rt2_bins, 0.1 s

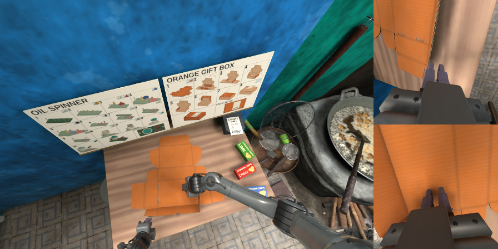R 268 -28 867, 2 20 -98, 99 -12 0, 16. L 154 189 917, 37 -5 -93, -92 11 -38, 11. Base. Head -12 66. Camera 218 -12 1843, 40 -9 -91, -21 -98 0

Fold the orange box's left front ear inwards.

0 128 128 128 128 128 128 211 138 129 120 128 128 128 238 128 128 128 128 128
